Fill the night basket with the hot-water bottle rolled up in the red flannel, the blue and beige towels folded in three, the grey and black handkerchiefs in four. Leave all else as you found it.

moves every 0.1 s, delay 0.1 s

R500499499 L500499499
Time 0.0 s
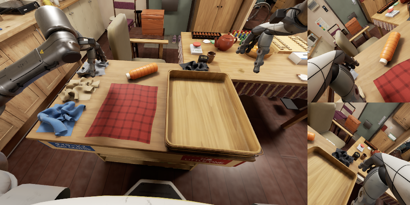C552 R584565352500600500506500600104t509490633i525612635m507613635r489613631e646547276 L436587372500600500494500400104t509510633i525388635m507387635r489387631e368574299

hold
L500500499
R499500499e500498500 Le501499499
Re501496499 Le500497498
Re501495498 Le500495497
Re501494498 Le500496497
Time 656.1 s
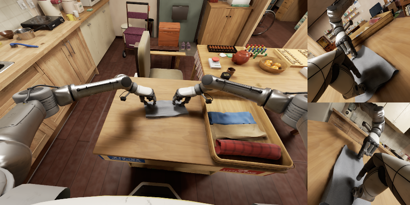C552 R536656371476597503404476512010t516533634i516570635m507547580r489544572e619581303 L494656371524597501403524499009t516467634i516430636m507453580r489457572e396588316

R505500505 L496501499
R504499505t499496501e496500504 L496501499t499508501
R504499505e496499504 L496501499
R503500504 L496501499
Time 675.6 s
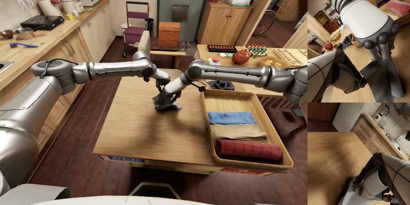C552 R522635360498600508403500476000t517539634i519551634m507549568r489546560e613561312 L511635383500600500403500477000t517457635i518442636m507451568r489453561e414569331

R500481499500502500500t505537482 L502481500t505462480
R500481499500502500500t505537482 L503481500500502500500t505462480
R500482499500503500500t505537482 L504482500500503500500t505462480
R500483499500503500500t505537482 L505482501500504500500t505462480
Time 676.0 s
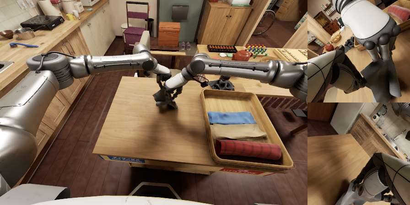C552 R522627360498600509402500479000t517539634i519551634m507549568r489546560e615557312 L513627383500600500402500479000t517457635i518442636m507451568r489453561e415564332

R500483499500504500500t505537482 L505483502500504500500t505462480
R501484500500505500500t505537482e501489500 L507484502500504500500t505462480
R502486500500505500500t505537482 L509485502500505500500t505462480
R503487500500505500500t505537482 L512487502500506500500t505462480
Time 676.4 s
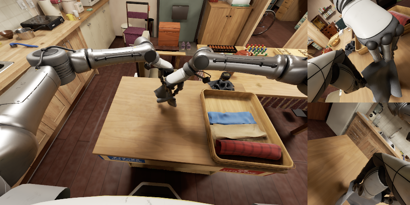C552 R522621360499600509401500486000t517539634i519551634m507549568r489546560e617552311 L516621385500600500401500485000t517457635i518442636m507451568r489453561e419561334

R504488501500506500500t505537482 L513489502500506500500t505462480
R504490502500506500500t505537482 L513490503500506500500t505462480
R503492501500506500500t505537482 L513491503500506500500t505462480
R503493501500505500500t505537482 L511493502500505500500t505462480
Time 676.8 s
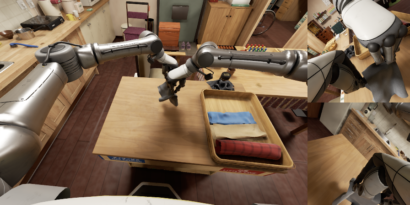C552 R524616361499600509400500494000t517539634i519551634m507549568r489546560e619549309 L521616386500600500400500495000t517457635i518442636m507451568r489453561e427560335

R503495501500504500500t505537482 L509494501501504500500t505462480
R502496500500504500500t505537482 L506496500501503500500t505462480
R501497500t505537482 L504497500500502500500t505462480
Rt505537482 L502498500500501500500t505462480
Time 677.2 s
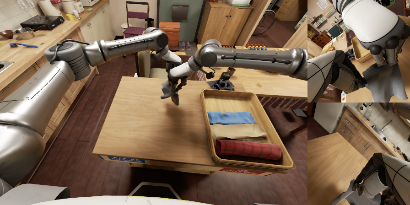C552 R526614362500600508400500501000t517539634i519551634m507549568r489546560e620548308 L525615387500600500400500501000t517457635i518442636m507451568r489453561e431559336

Rt505537482 Lt505462480
Rt505537482 Lt505462480
Rt505537482 Lt505462480
Rt505537482 Lt505462480
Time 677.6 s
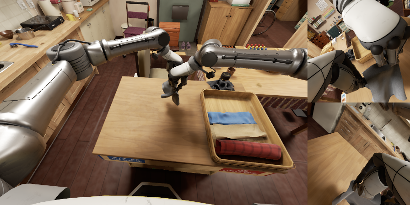C552 R526614362500600508400500501000t517539634i519551634m507549568r489546560e620548308 L526614388500600500400500501000t517457635i518442636m507451568r489453561e432559336

Rt505537482 Lt505462480
Rt505537482 Lt505462480
Rt505537482 Lt505462480
Rt505537482 Lt505462480
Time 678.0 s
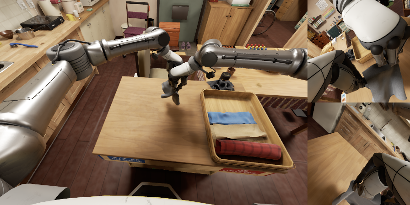C552 R526614362500600508400500501000t517539634i519551634m507549568r489546560e620548308 L526614388500600500400500501000t517457635i518442636m507451568r489453561e432559336

Rt505537482 Lt505462480
Rt505537482 L498499498t505462480
R498499498t505537482 Lt505462480
Rt505537482 L498499499t505462480
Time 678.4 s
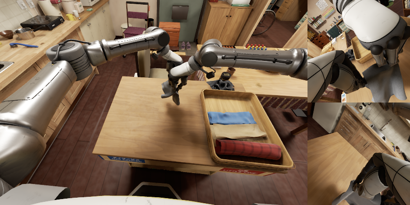C552 R526614362500600508400500501000t517539634i519551634m507549568r489546560e620548308 L525614387500600500400500501000t517457635i518442636m507451568r489453561e431559336

Rt505537482 Lt505462480
Rt505537482 Lt505462480
Rt505537482 Lt505462480
Rt505537482 Lt505462480
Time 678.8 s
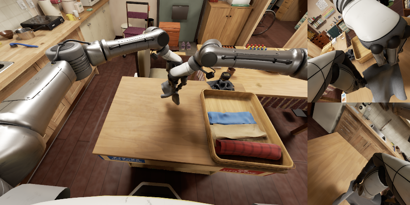C552 R526614362500600508400500501000t517539634i519551634m507549568r489546560e620548308 L525614388500600500400500501000t517457635i518442636m507451568r489453561e431559336

Rt505537482 Lt505462480
Rt505537482 Lt505462480
Rt505537482 Lt505462480
Rt505537482 Lt505462480 B500499500
Rt505537482 Lt505462480 B500490500
Rt505537482 Lt505462480 B500475500
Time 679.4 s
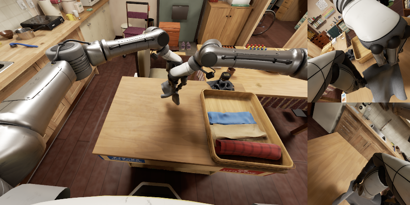C552 R526614362500600508400500501000t517539634i519551634m507549568r489546560e621548308 L526614388500600500400500501000t517457635i518442636m507451568r489453561e433559336

Rt505537482 Lt505462480 B500461500
R507500499t505537482 Lt505462480 B500452500
Rt505537482 Lt505462480 B500449500
Rt505537482 Lt505462480 B500453500
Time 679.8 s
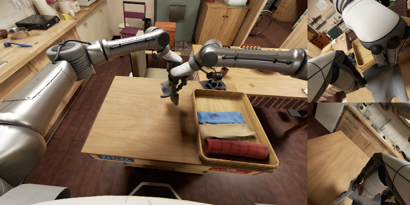C552 R526614362500600508400500501000t517539634i519552634m507549568r489546560e619548308 L525614388499600500400499501000t517457635i518442636m507451568r489453561e431559336

Rt505537482 Lt505462480 B500464500
Rt505537482 Lt505462480 B500479500
Rt505537482 Lt505462480
Rt505537482 Lt505462480
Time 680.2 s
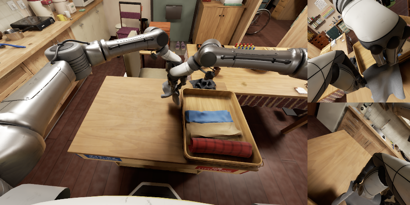C552 R524614362500600508400499501000t517539634i519552634m507549568r489546560e617548309 L524614388499600500400499501000t517457635i518442636m507451568r489453561e429559336

Rt505537482 Lt505462480
Rt505537482 Lt505462480
Rt505537482 Lt505462480
Rt505537482 Lt505462480
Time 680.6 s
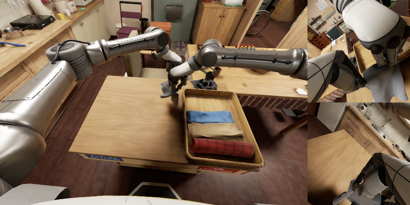C552 R526614362500600508400500501000t517539634i519552635m507549568r489546560e620548308 L525614388500600500400500501000t517457635i518442636m507451568r489453561e432559336

Rt505537482 Lt505462480
Rt505537482 Lt505462480i508541476
Rt505537482 Lt505462480
Rt505537482 Lt505462480
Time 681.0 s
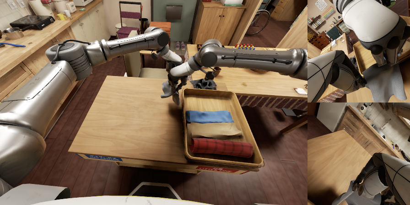C552 R526614362500600508400500501000t517539634i519552635m507549568r489546560e620548308 L525614388500600500400500501000t517457635i518442636m507451568r489453561e432559336

Rt505537482 Lt505462480
Rt505537482 Lt505462480
R498499499t505537482 L498499499t505462480 B500499500
R497499499t505537482 L497499499t505462480 B500498500
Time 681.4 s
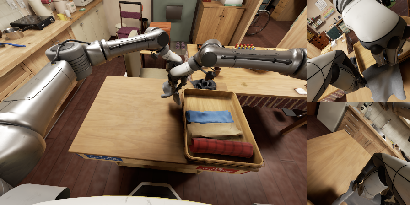C552 R525614362500600508400500501000t517539634i519552635m507549568r489546560e620548309 L525614388500600500400500501000t517457635i518442636m507451568r489453561e431559336

R496499499t505537482 L496499499t505462480 B500497500
R496499499t505537482 L496499498t505462480 B500497500
R495499499t505537482 L495499498t505462480 B500496500
R493499499t505537482 L493498499t505462480 B500494500
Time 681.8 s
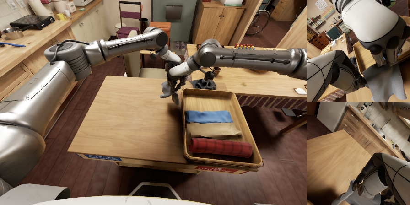C552 R524614362500600508400500501000t517539634i519552635m507549568r489546560e619548309 L524615387500600500400500501000t517457635i518442636m507451568r489453561e430559336

R492499499t505537482 L492498500t505462480 B500493500
R493499499t505537482 L492499500t505462480 B500493500
R492499499t505537482 L492499499t505462480 B500492500
R490499499t505537482 L490499499t505462480 B500491500
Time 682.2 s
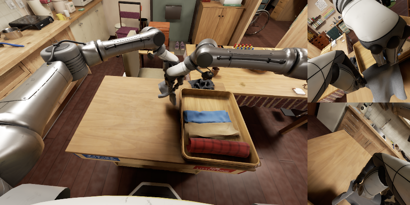C552 R521614362500600508400500501000t517539634i519552635m507549568r489546560e617549311 L520614388500600500400500501000t517457635i518442636m507451568r489453561e427559335

R489500499t505537482 L489499499t505462480 B500490500
R489500500t505537482 L489499500t505462480 B500489500
R488499500t505537482 L488499500t505462480 B500488500
R487499499t505537482 L487500499t505462480 B500488500
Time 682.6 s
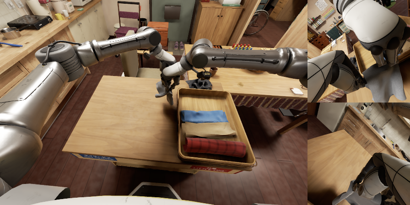C552 R516614363500600508400500501000t517539634i519552635m507549568r489546560e613549313 L516614388500600500400500501000t517457635i518442636m507451568r489453561e424560335

R487499499t505537482 L486499499t505462480 B500488500
R486498500t505537482 L486498500t505462480 B500487500
R485499500t505537482 L486499500t505462480 B500486500
R485499500t505537482 L485499500t505462480 B500485500
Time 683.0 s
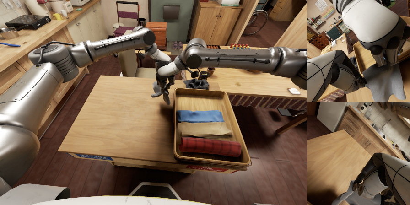C552 R510614363500600508400500501000t517539634i519552635m507549568r489546560e609550316 L510614389500600500400500501000t517457635i518442636m507451568r489453561e419560334

R485499500t505537482e487499508 L485499500t505462480 B500485500
R485499499t505537482 L484499499t505462480e493498499 B500484500
R483499499t505537482 L483499499t505462480 B500484500
R483499500t505537482 L483499500t505462480 B500484500
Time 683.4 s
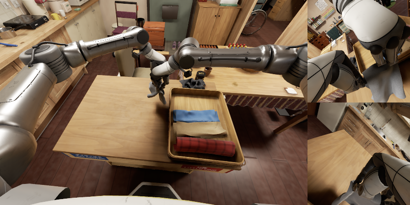C552 R503614363500600508400500501000t517539634i519552635m507549568r489546560e604549319 L503614389500600500400500501000t517457635i518442636m507451568r489453561e414559332

R484500500t505537482 L483499500t505462480 B500484500
R483499500t505537482 L483499500t505462480 B500483500
R482499500t505537482 L483499500t505462480 B500483500
R483499500t505537482 L484499500t505462480 B500483500
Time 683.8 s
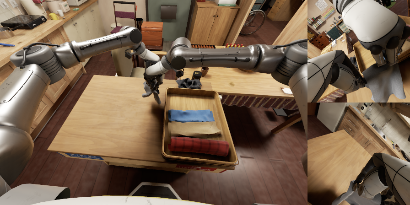C552 R496614364500600508400500501000t517539634i519552635m507549568r489546560e598550322 L495614389500600500400500501000t517457635i518442636m507451568r489453561e408560330

R483499499t505537482 L483499500t505462480 B500483500
R483499499t505537482 L482499500t505462480 B500482500
R483499500t505537482 L483499500t505462480 B500482500
R484499500t505537482 L484499500t505462480 B500483500
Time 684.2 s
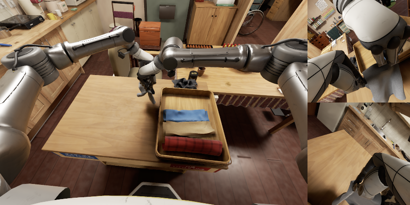C552 R488614364500600508400500501000t517539634i519552635m507549568r489546560e592551325 L488614390500600500400500501000t517457635i518442636m507451568r489453561e404560328

R483499500t505537482 L484499499t505462480e493498497 B500484500
R483499500t505537482 L483499499t505462480e493497497 B500483500
R483499499t505537482 L483499500t505462480 B500483500
R485499499t505537482 L485499500t505462480 B500484500
